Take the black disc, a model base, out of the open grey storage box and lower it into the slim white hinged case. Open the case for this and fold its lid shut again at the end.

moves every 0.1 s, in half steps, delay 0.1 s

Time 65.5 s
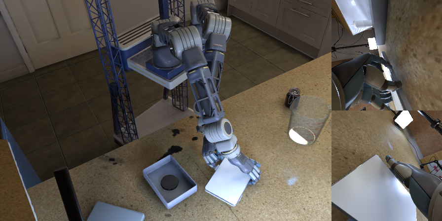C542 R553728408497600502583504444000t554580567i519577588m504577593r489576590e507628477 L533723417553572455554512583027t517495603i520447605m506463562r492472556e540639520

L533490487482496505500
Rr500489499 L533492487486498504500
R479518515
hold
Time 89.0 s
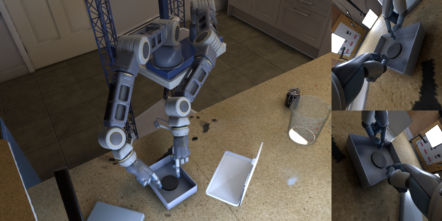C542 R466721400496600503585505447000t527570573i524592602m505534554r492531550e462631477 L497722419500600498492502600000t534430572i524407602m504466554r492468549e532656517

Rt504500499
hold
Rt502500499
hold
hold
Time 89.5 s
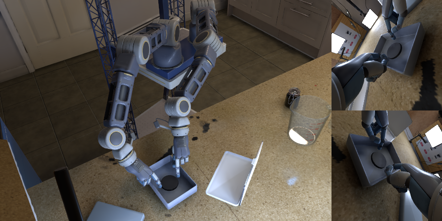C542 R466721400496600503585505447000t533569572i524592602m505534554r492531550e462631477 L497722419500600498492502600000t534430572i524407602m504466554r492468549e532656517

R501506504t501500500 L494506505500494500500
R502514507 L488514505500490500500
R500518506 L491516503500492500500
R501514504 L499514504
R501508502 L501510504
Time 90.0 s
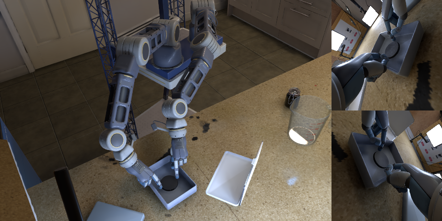C542 R466723400496600503585505447000t533569572i524592602m505534554r492531550e461633477 L495724419500600498487502599000t534430572i524407602m504466554r492468549e529658517

hold
Lt497501501
R501500504 Lt497502499
Lt498505501
L496500501t499506502
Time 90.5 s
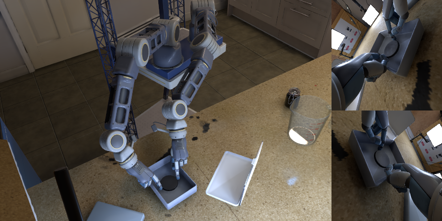C542 R466724400496600503584505447000t534569572i524592602m505534554r492531550e461633477 L495725419500600498486502599000t532430570i523407602m505466554r492468549e529658517

R501498504 L492500500t500506502
R503498505 L491500502t500505501
R505498506 L491500502t499502498
R507498506 Lt498499497i501499499
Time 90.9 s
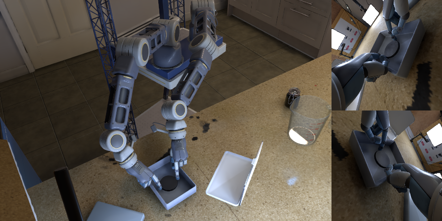C542 R466724400496600503584505446000t534569572i523592602m505534553r492531550e461633477 L495725419499600498485502599000t531435569i523408602m505467553r492468549e527659518

Ri501501499 Lt497496495
hold
hold
R505494504i502501500 L494494505t503498509
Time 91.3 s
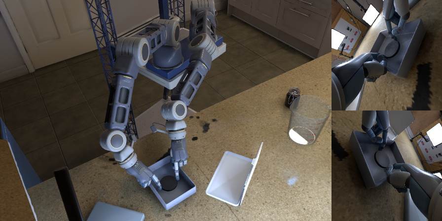C542 R465724401496600503584505446000t534569572i523592602m505534553r492531550e461633477 L495725419499600498485502599000t528431564i523408602m505467553r492468549e527660518

R505490504 L494490505t503499511
R505482504 L494482505t504499509
R505474504 L495472503t502501507
R505468504 L495466503t498502503
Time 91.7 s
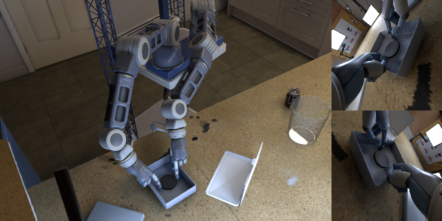C542 R465722400496600503584505446000t534569572i524592602m505534553r492531550e461632477 L495723419499600498485502599000t531430574i524408602m505467553r492468549e528658518

R505466504 L495464503t497503500
R505464504 L495462503t499507503
R505464504 L494464505t500509504i501500500
R505476504 L494476505t501509504
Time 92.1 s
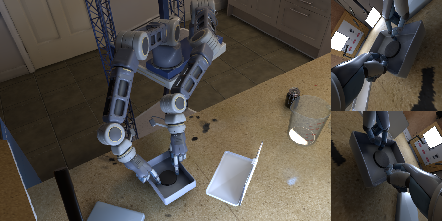C542 R466715401496600503584505446000t534569572i524592602m505534553r492531550e462628479 L494716419499600498485502599000t530433575i524407601m505467553r492468549e528654518

Ri499500500 Lt501499497
Lt502494495
Lt502492495
R499496504 Lt498495498i500499500
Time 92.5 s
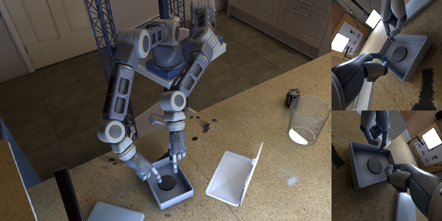C542 R466714401496600503584505447000t534569572i524593602m505534554r492531550e462626479 L494715419500600498486502599000t532434574i524408601m504466554r492468549e529653518

Lt501497498
hold
hold
hold
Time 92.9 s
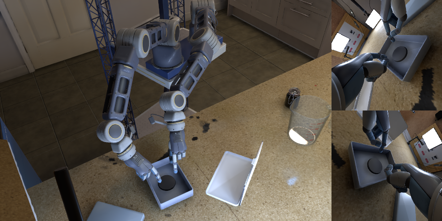C542 R466713401496600503585505447000t534569572i524593602m505534554r492531550e462626479 L494715419500600498486502599000t533430572i524407601m504466554r492468549e529653518

Lt501500500
hold
hold
hold
hold
Rt499500500
Rt500501500
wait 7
Rt505487515
Rt513474522
Rt514472520
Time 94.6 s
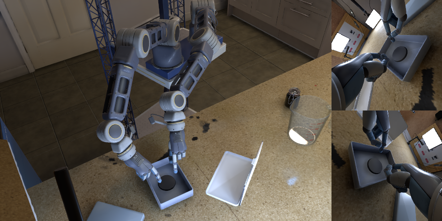C542 R466713401496600503585505447000t536566578i524593602m505534554r492531550e462626479 L494715419500600498486502599000t534430572i524407601m504466554r492468549e529653518

Rt515471512
Rt517465505
Rt518458498
Rt518461492
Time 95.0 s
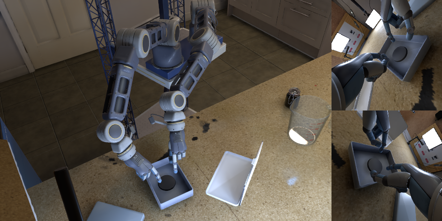C542 R466713401496600503585505447022t555528596i524593602m505534554r492531550e462626479 L494715419500600498486502599000t534430572i524407601m504466554r492468549e529653518

Rt516474488
Rt514487486
Rt514496486
Rt513501486
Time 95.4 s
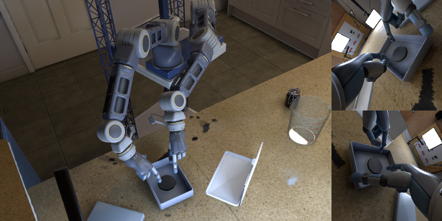C542 R466713401496600503585505447054t575496583i524593602m505534554r492531550e462626479 L494715419500600498486502599000t534430572i524407601m504466554r492468549e529653518

Rt511503488
R499498502499500502500t510505487
R491504502504498507500t509505488 L494506505502498499500
R484512499508496515500t508505488 L489518507506496500500
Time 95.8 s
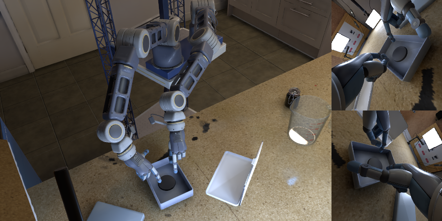C542 R466714401494600503585507447051t589500567i524593602m505534554r492531550e462626479 L494715419500600499486501599000t534430572i524407601m504466554r492468549e529653518

R485524500507498512500t507505488 L492528506
R494530500t507507485 L501532504
R498530501t506508485 L501528504500500500500
R499524502t505507485 L501522502
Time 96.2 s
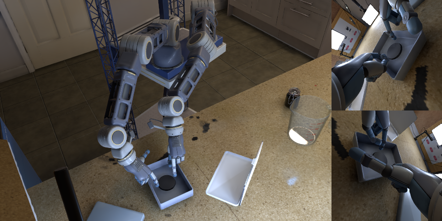C542 R463720400488599507585514449044t599507551i524593602m505534554r492531550e464631477 L493721420500600501485499599000t534430572i524407601m504466554r492468549e525657518

R499516502t504507487 L499518502
R499510502t503505490 L499516504
hold
hold
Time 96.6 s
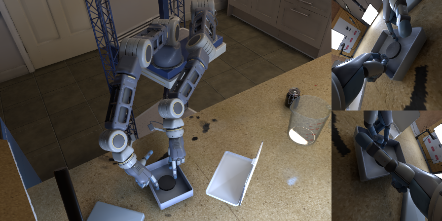C542 R463723400488599507585514448036t603515536i524593602m505534554r492531550e464634476 L493723419500600500484500599000t534430572i524407601m505467552r492468549e524659518

R499476504 L500490508
R499452504502500501500 L500466508504502501500
R498442508506504508500 L506452502504508501500
R498448512511508518500 L512458502504514501500
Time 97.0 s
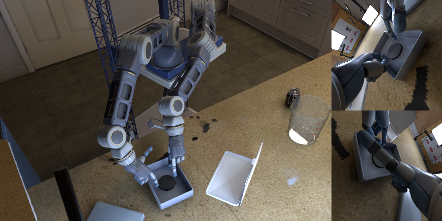C542 R463717400487599508584515448035t604516535i524593602m505534554r492531550e464631477 L493719420500600502486498599000t534430572i524407601m504466554r492468549e526657518

R500460515516510524500e554474500 L519470499504518501500
R497472516517512526500 L519482499504520501500
R496480513516512524500 L516490501502520501500
R497482511513510520500 L516492501502516501500
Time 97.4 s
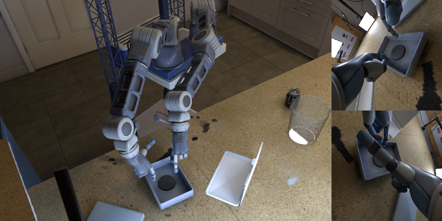C542 R462710404472593521575536445035t604516535i524593602m505534554r492531550e474625477 L497714419500600505500495600000t534430572i524407601m504466554r492468549e530655518

R500490508509506513500 L508496500502510501500
R499494504 L504498501
R499498504
hold
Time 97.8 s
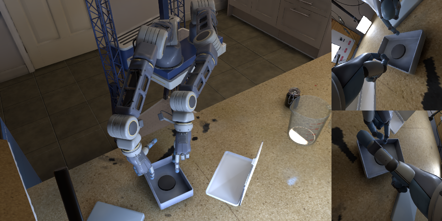C542 R461708405465590527570544444035t604516535i524593602m505534554r492531550e479625476 L498713419500600506506494600000t534430572i524407601m504466554r492468549e532655517

Lt499505509
Lt510518518
Lt514529522
Lt514528516
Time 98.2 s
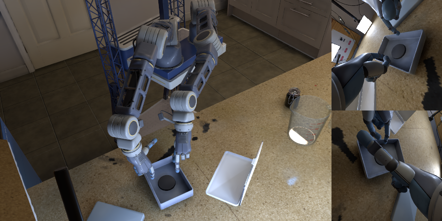C542 R461708405465590527570544444035t604516535i524593602m505534554r492531550e479625476 L498713419500600506506494600000t537439584i524407601m504466554r492468549e532655517

Lt516531508
Lt518541501
Lt518540495
Lt513534493
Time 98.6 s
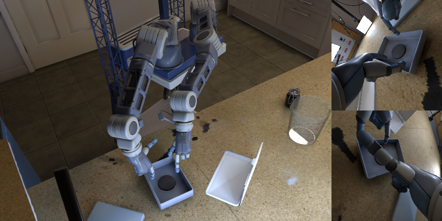C542 R461708405466590527570544444035t604516535i524593602m505534554r492531550e479625476 L498713419500600506506494600030t558479596i524407601m504466554r492468549e532655517

Lt506521493
Lt502512496
hold
hold
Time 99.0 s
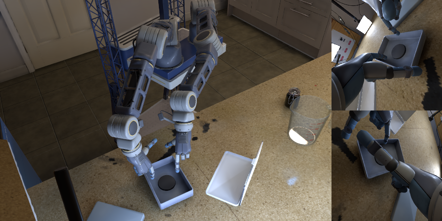C542 R461708405466590527570544444035t604516535i524593602m505534554r492531550e479625476 L498713419500600506506494600058t567507588i524407601m504466554r492468549e532655517

Rt496493514i495508497
Rt494491519
Rt494491518i496508496
Rt492491517
Rt491492517
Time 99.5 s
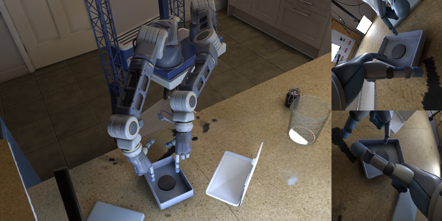C542 R461708405466590527570544444047t599508551i519601599m505534554r492531550e479625476 L498713419500600506506494600059t567508588i524407601m504466554r492468549e532655517

Rt489493516
Rt488493516
Rt486494515
Rt484494515
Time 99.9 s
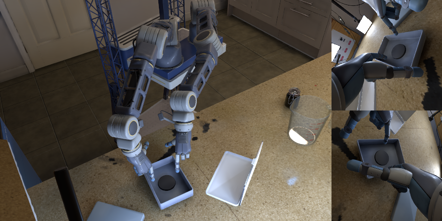C542 R461708405466590527570544444056t587498570i519599599m505534554r492531550e479625476 L498713419500600506506494600059t567508588i524407601m504466554r492468549e532655517

Rt485495513
hold
hold
R508508500502500501500 L499508504
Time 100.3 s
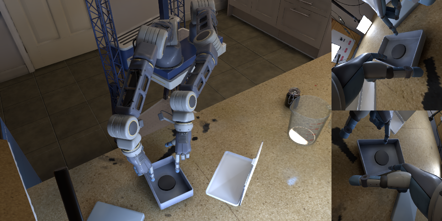C542 R461708405466590527570544444062t570492586i519599599m505534554r492531550e479625476 L498713419500600506506494600059t567508588i524407601m504466554r492468549e532655517

R516520501501500502500 L499520504
R512530502501500502500 L499530502
R504534501 L499534502
R501532502 L499532504
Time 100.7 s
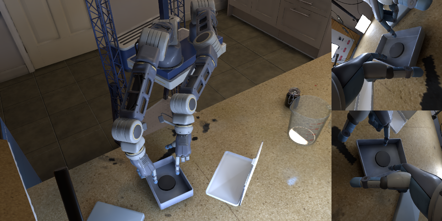C542 R463712405464589528570546445063t568492588i519600599m505534554r492531550e480627475 L498718419500600506506494600059t567508588i524407601m504466554r492468549e531658517

R501524502 L499524504
R499516502 L499518504
R499510502 L499510502
L501502502
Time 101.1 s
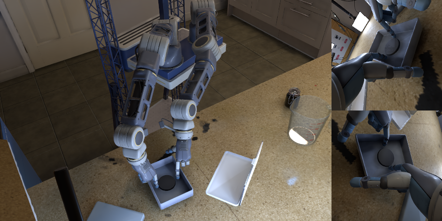C542 R463719404464589529570546445063t568492588i519600599m505534554r492531550e480631474 L498724419500600506506494600059t567508588i524407601m504466554r492468549e530662517

Ri500506496 L501500502
Ri501507495 Li500501500
hold
Ri501507495
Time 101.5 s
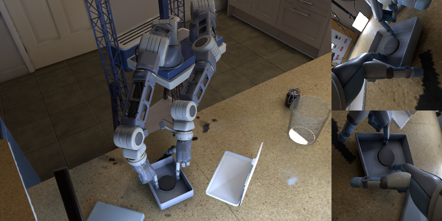C542 R463719404465589528570545445063t568492588i519601598m505534554r492531550e479631474 L498725419500600505506495600059t567508588i524406601m504466554r492468549e530662517

hold
R503500503i500507495
R505498504i500507495 L499498502
R509496505
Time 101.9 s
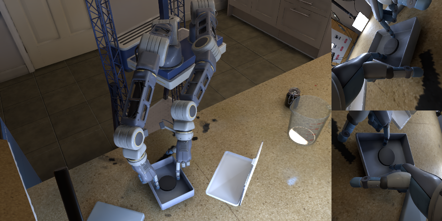C542 R464719404465589528570545444065t568492588i519604597m505534554r492531550e480631474 L498725419500600505506495600059t567508588i524406601m504466554r492468549e530662517

R511496505i501507495
R512496508i502504497
R510496509i503500500
R508498507i504495504 Li501500500
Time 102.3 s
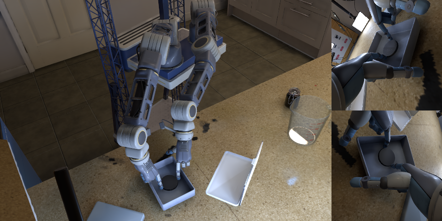C542 R466719405464589528570546444067t568492588i518609593m505534554r492531550e481630474 L498724419500600505505495600059t567508588i523407601m504466554r492468549e530662517

R508498507
R508500507 L497500503
R507500506
R507500506
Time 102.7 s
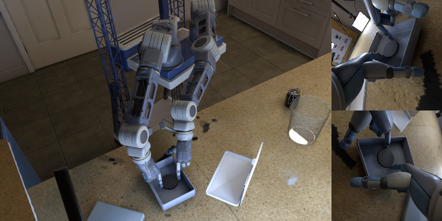C542 R467719405465589528569545444064t568492588i517603597m505534554r492531550e482629475 L498724419500600505505495600058t567508588i522408602m504466554r492468549e529662517

hold
hold
hold
R496496507 L498496506
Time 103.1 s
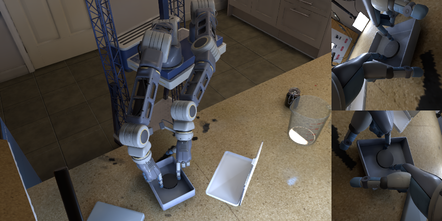C542 R467719406465589528569545444064t568492588i517602598m505534554r492531550e482628475 L498724418500600505505495600058t567508588i522408602m504466554r492468549e529662517

R491494510 L500494508
R491494510 L499494510
R494496507i502499500 L499494510
R496500505i502498501 L500498506
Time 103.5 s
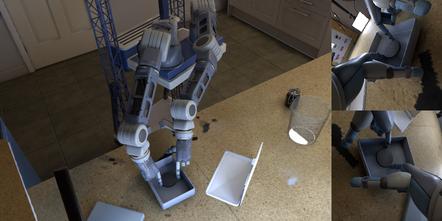C542 R466718407465589528570546444064t568492588i521603597m505534554r492531550e481627475 L498724420500600506506494600059t567508588i523408602m504466554r492468549e531661517

R499502504 L501502502
R501502504 L499502502
R505500504 L498498501
R505498506 L498498501
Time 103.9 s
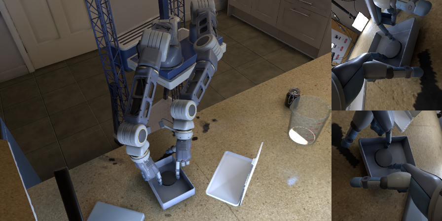C542 R466719407465589528570545445063t568492588i522601598m505534554r492531550e481627475 L498724420500600506506494600059t567508588i524407601m504466554r492468549e532661517

R505498506i501500500
L497498503
hold
hold
hold
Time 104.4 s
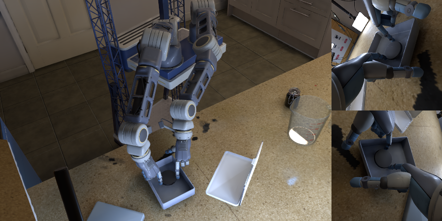C542 R467719407465589528570545444063t568492588i521600599m505534554r492531550e482627475 L498724420500600506506494600059t567508588i523408602m504466554r492468549e531661517

R498492501 L502492507
R492486500 L505486510
R486486506 L504486516
R485490514 L496492520
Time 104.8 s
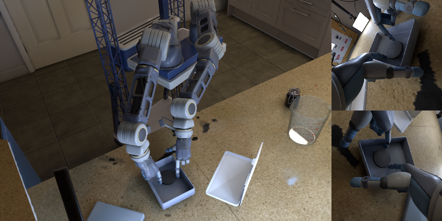C542 R465717407465589528570546445063t568492588i523600599m505534554r492531550e481627475 L498723421500600506506494600059t567508588i524407601m504466554r492468549e533659517

R491496516 L497496518
R494502513 L498502514
R498504508 L498504508
R501506504 L499506504
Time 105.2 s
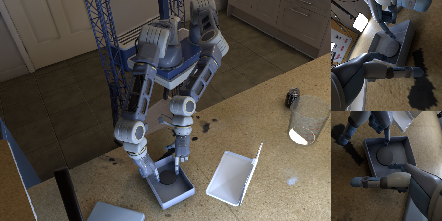C542 R463718410464589529570546445063t568492588i523601599m505534554r492531550e480624476 L497723424500600506506494600059t567508588i524407601m504466554r492468549e537656517

R501504502
L499500502
hold
hold
L499498504
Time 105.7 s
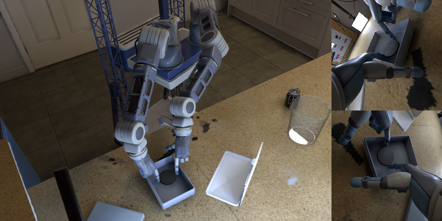C542 R464719410464589529570546445063t568492588i523601599m505534554r492531550e480625476 L497724424500600506506494600059t567508588i524407601m504466554r492468549e537656517

R501500504 L498500506
R504500507 L499500504
R507498506 L498498501
R508498507 L496498501
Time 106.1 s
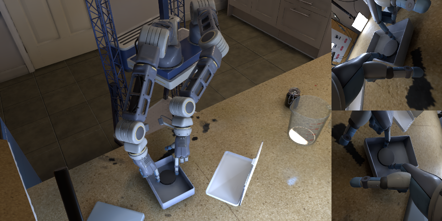C542 R464719410464589528570545444063t568492588i522600599m505534554r492531550e480624476 L497724424500600506506494600059t567508588i524407601m504466554r492468549e537656517

R508500507 L495500503
R507500506 L495500503
hold
hold
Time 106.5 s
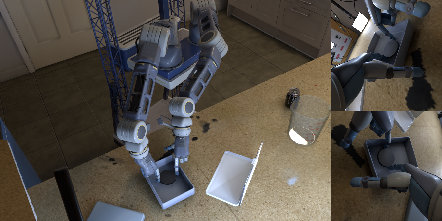C542 R465719411465589528569545444062t568492588i519598600m505534554r492531550e481624477 L497724424500600505505495600058t567508588i522408602m504466554r492468549e537656517

hold
R505496506 L497496503
R505490506 L497492503
R503484503 L495484503
R501478502 L497476503
R501470502 L499468504
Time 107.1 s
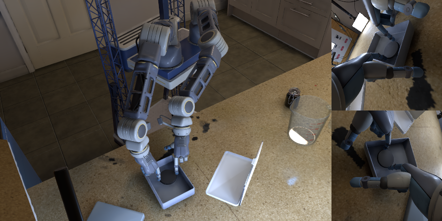C542 R465717411465589528569545444062t568492588i521599600m505534554r492531550e481623477 L496723424500600506505494600058t567508588i523408602m504466554r492468549e537656517

R499464502 L501464502
R499462504 L499464502
R499466504 L501466502
R499478502 L501478502
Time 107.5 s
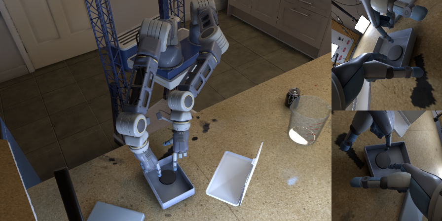C542 R466711411465589528570545445063t568492588i523601599m505534554r492531550e482619479 L496716424500600506506494600059t567508588i524407601m504466554r492468549e537652518

R499490502 L501490502
hold
hold
R492510500 L501508502
